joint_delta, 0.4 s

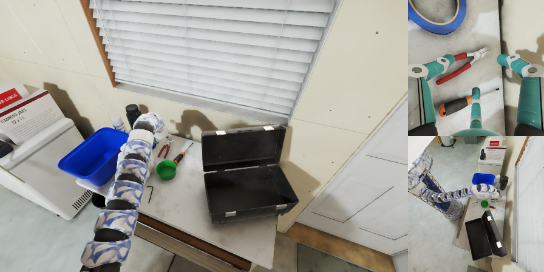R joints 10 32 -15 2 3 -26 59, 1043 20 93, 41 16 -90, 73 -64 22, 80, tips 0 -48 147, 42 24 147, -42 24 147. Torso joints 496. Camera 396 -501 864, 68 27 -69, 37 -93 0

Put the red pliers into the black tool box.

R509486490498479514502501t500500500i500500500m500500500
